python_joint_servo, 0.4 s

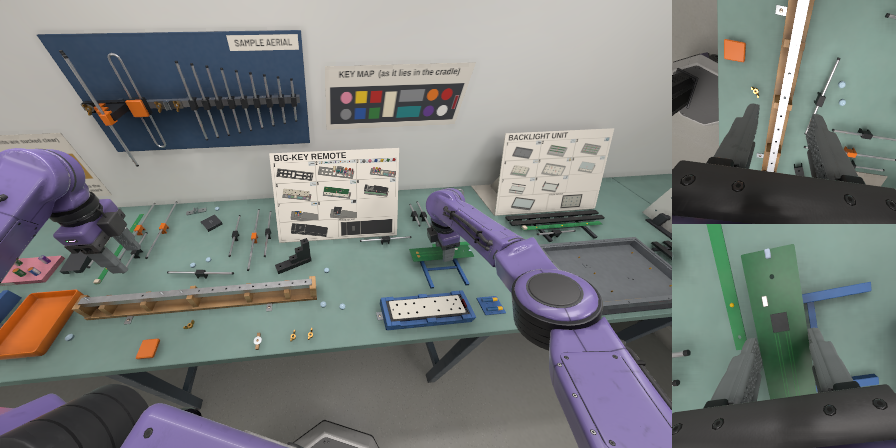R joints 86 4 64 30 -60 -89 -55, 688 -192 900, 10 -28 -95, -94 -34 0, 49. L joints 128 110 74 112 -33 -149 -6, 329 540 1092, 0 0 -100, 94 33 0, 50. Torso joints 805. Base. Head 14 46. Camera 129 20 1522, 68 17 -72, 25 -97 0
right.servo_j([1.495, 0.069, 1.109, 0.521, -1.049, -1.557, -0.960])
right.gripper.move(0.049)
left.servo_j([2.242, 1.916, 1.287, 1.956, -0.575, -2.604, -0.107])
left.gripper.move(0.050)
torso.move(0.805)
base.move(0.000, 0.000, 0.000)
head.move(0.248, 0.798)

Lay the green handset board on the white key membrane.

right.servo_j([1.694, 0.301, 1.079, 1.152, -1.065, -1.606, -0.594])
right.gripper.move(0.044)
left.servo_j([2.239, 1.915, 1.294, 1.955, -0.568, -2.610, -0.103])
torso.move(0.804)
